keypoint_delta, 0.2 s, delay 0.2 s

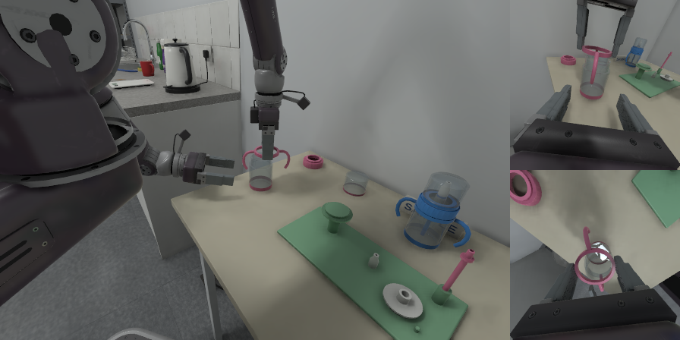R 35 279 589, 0 100 0, -1 0 -100, 69. L -70 342 573, 98 18 7, 7 -1 -100, 84. Base. Camera 399, 0 51 86, 100 0 0

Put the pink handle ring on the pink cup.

R499502499500500493500500510 L500500500500500500500500500 B500500500
